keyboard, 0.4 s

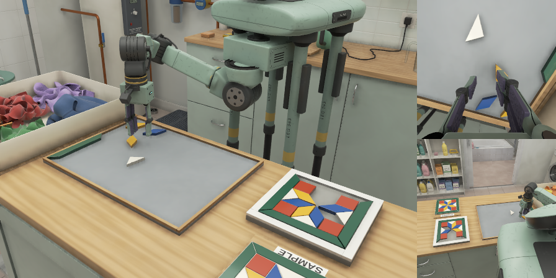R -202 509 1050, 1 100 0, -95 1 30, 40. Base. Camera 576, 1 46 89, 100 -1 0

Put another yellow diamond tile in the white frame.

> a28 f10 w18 q2
